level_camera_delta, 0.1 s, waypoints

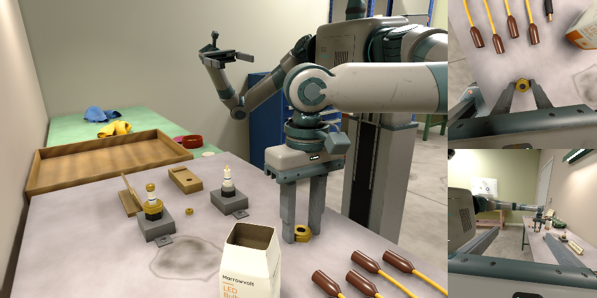R 37 43 1104, 41 10 -91, -91 8 -40, 128. L 125 320 452, 0 100 1, -92 0 -38, 46. Camera 333, -2 32 95, 100 5 0

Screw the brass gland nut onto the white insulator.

R500500501500500500500 L500500501499502500481
